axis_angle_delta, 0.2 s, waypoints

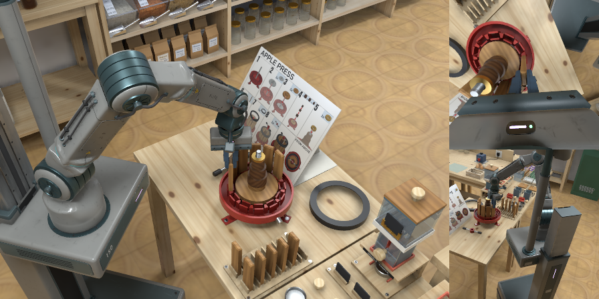R 418 246 981, 0 0 -100, -95 -30 0, 11. Base. Camera 647 -653 1936, -19 69 -70, 97 26 0

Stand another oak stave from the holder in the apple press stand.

position: 0.0 0.0 -1.1; gripper: 0.0
base: 0.0 0.0 0.0
